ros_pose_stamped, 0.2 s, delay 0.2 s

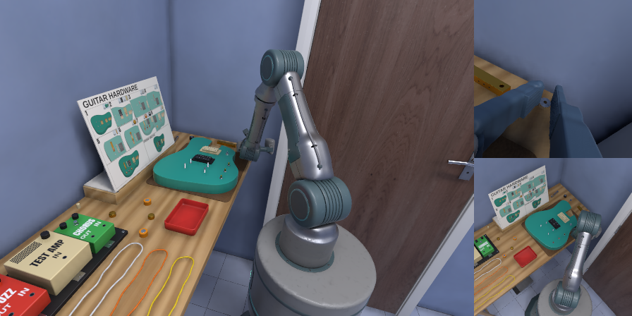R 376 -550 34, 25 -93 -28, -96 -28 8, 16. Base. Camera 85 601 575, 26 -84 -47, -94 -34 9
pose: {position: {x: 0.3761, y: -0.5497, z: 0.0344}, orientation: {x: 0.656, y: -0.460, z: 0.460, w: 0.382}}
gripper: {position: 0.0159}
base: {forward: 0.0000, left: 0.0000, turn_left: 0.000}

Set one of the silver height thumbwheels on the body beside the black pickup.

pose: {position: {x: 0.4060, y: -0.4738, z: 0.1115}, orientation: {x: 0.659, y: -0.508, z: 0.446, w: 0.329}}
gripper: {position: 0.0101}
